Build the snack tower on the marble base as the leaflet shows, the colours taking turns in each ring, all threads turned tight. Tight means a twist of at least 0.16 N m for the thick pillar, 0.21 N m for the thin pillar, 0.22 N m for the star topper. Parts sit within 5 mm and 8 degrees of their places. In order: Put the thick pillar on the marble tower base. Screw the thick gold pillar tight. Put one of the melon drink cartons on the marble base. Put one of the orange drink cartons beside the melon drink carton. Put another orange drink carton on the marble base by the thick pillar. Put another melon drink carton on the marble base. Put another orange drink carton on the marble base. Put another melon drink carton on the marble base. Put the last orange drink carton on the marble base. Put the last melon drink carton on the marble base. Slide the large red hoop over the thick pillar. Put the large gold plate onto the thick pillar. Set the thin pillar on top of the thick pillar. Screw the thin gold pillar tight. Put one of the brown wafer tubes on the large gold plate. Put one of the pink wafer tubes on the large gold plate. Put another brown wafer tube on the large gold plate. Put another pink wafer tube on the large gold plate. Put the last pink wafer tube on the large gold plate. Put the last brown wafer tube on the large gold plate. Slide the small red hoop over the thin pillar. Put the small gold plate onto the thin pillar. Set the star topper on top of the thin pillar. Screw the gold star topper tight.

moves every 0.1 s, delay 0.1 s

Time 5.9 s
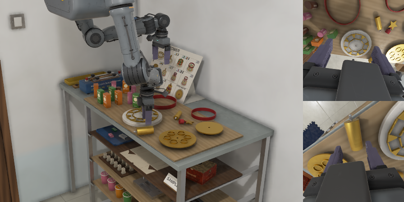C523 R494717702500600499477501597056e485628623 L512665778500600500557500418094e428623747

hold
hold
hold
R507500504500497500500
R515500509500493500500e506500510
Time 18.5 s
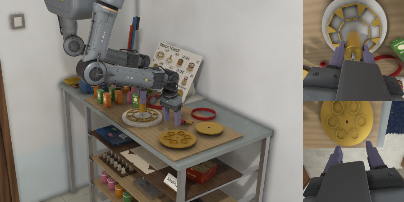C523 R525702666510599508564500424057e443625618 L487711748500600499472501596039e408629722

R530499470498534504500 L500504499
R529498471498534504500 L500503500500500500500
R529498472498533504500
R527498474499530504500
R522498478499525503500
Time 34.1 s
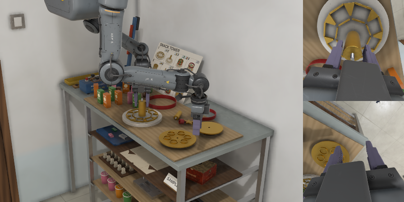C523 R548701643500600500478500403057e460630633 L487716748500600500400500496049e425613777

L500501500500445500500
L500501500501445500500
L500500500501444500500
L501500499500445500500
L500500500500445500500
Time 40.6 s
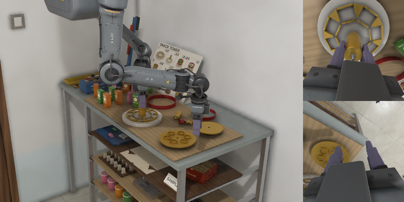C523 R549701643500600500478500403057e460630633 L487716747499600500482500598039e439601783

hold
hold
hold
hold
L500500499500496499500
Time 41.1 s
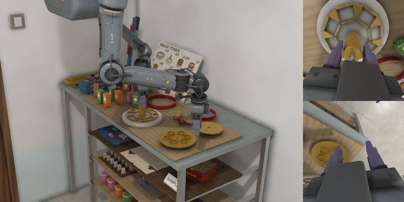C523 R548701643500600500478500403057e460630633 L487716748499600500482500598049e439601782

L500500499500476499500
L499500500500455500500
L500500500500446500500
L500500500500444500500
L500501500500445500500
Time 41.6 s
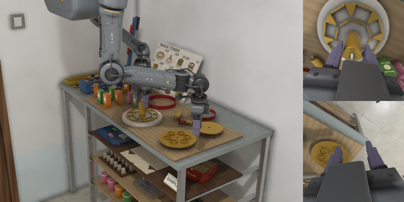C523 R548701643500600500478500403057e460630633 L487716748500600500424500565049e433606781

L500501500500445500500
L500500500500444500500
L500500500500444500500
L500500499500445500500
L500500499500445500500
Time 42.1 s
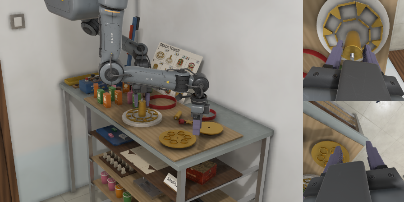C523 R548701643500600500478500403057e460630633 L487716748500600500407500464049e423614775

L500500500500445500500
L500500501500444500500
L501500500501444500500
L501500499501445500500e485511480
L500500499500445499500
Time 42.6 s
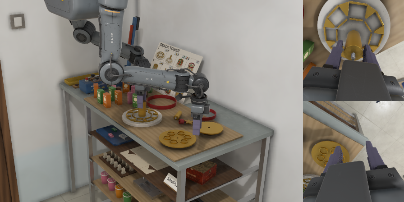C523 R548701643500600500478500403057e460630633 L487716747499600500487500401049e414622765

L500500501500445499500
L499501500500445500500
L501500499500445500500
L500500500500445500500
L500500500501445500500
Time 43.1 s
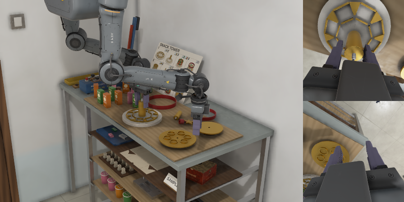C523 R548701643500600500478500403057e460630633 L487716747500600499581500441049e406628751

L500500500501445500500
L501499500501445499500e495502482
L501499500501445499500
L500500500500445500500
L500500499500446500500
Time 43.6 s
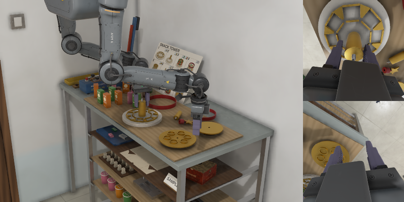C523 R548701643500600500478500403057e460630633 L487716748500600500590500543049e403630738

L501500500501445500500
L500500501501445500500e505500484
L500500500501445500500
L500500501501445500500
L501500499500449500494e512496483
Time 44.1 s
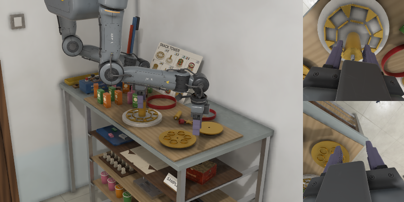C523 R548701643500600500478500403057e460630633 L487716748500600500506500600049e405630727

L500500500500469500500
L500500501501490500500
hold
L500500500500501500494
hold
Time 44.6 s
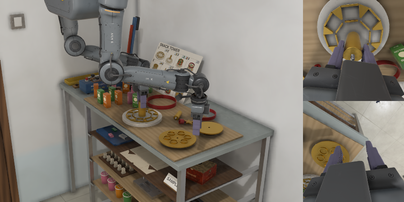C523 R548701643500600500478500403057e460630633 L487716747500600500468500595040e409628723

L499500501500500500494
hold
L500500501500504500500
L500500501500525500500
L500500501500547500500
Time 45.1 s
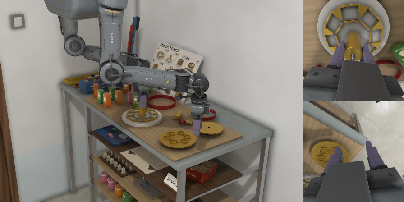C523 R548701643500600500478500403057e460630633 L487716747500600500475500597039e408628723

L500500500500556500500
L500500500500558500500
L500500500501559501500e492502524
L500500499501559501500
L499500499500558500500
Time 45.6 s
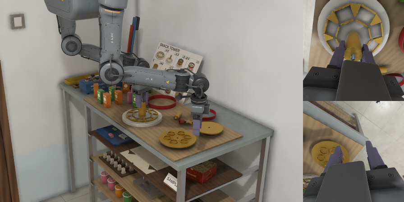C523 R548701643500600500478500403057e460630633 L487716748500600500573500569039e403630733

L499500499500558500500e499498524
L499500498501558500500
L499500498501558500500
L498500498500558500500
L498500498500558500500
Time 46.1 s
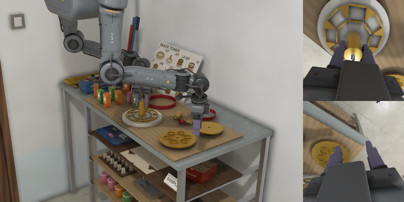C523 R549701643500600500478500403057e460630633 L487716748500600500597500477039e404629745

L497500498500558500500e511493529
L497500498500558500500
L497500499500559500500
L497500499501558500500
L497500500501558501500
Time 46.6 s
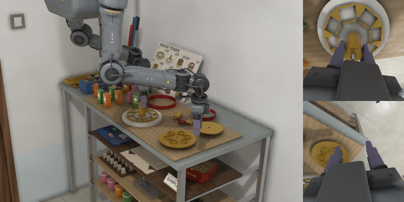C523 R549701643500600500478500403057e460630633 L488716747500600500512500401039e411625760

L496500500501558501500
L496500500501558501500
L497500501501558501500
L497500501501558500500
L497500502501558500500
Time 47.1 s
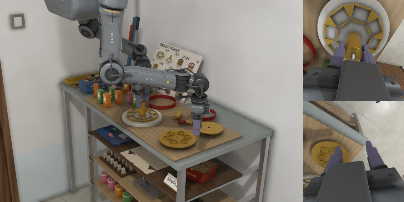C523 R549701643500600500478500403057e460630633 L487716747500600500417500445039e420617772

L497500502501558500500
L498500502501558500500
L498500502501558500500
L499500502501558500500
L499500502501558500500
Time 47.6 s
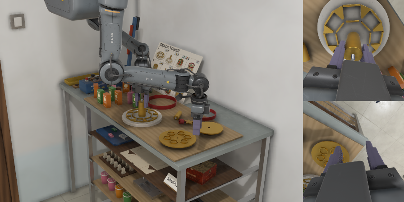C523 R549701643500600500478500403057e460630633 L487716747500600499413500550039e430609779

L499500502501556500500
L499500501500543500500
L499500501500528500500
L499500500500519500500
L499500500500512500500
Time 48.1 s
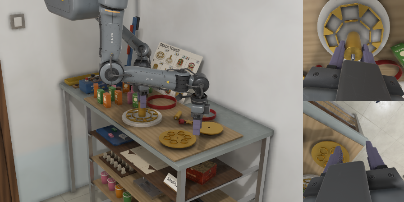C523 R549701643500600500478500403057e460630633 L487716747500600500473500596039e437602782

L500500500500507500500
hold
hold
L500500500500501500515
hold
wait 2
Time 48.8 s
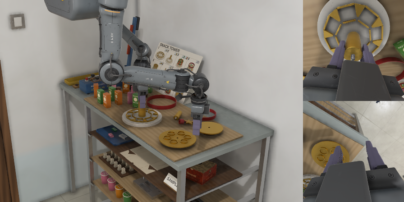C523 R548701643500600500478500403057e460630633 L487716747500600500480500598039e438601782

L500500500
L500500500
L500500500500499500500
L500499500500491500500
L500499500500480500500
L500498500500466500500
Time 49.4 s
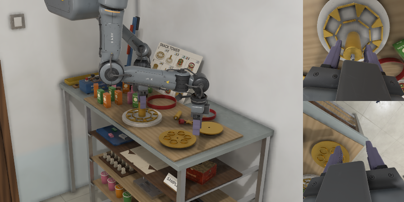C523 R548701643500600500478500403057e460630633 L487716747500600500475500597054e438602782

L500497500500454500500
L500497500500448500500e486511496
L500497500500446500500
L500497500500445500500
L500497500500446500500
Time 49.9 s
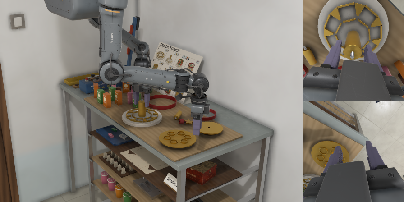C523 R548701643500600500478500403057e460630633 L487715747500600500410500544054e430608781

L500497500500446500500
L500497500500446500500
L500497500500446500500
L500496500500446500500
L500496499500446500500
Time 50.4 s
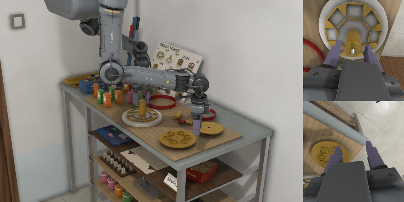C523 R548701643500600500478500403057e460630633 L487713748500600500417500445054e421616775

L500497499500446500500
L500497500500446500500
L500497500501448500500
L500498500501455500500e489510483
L500498500500464500500
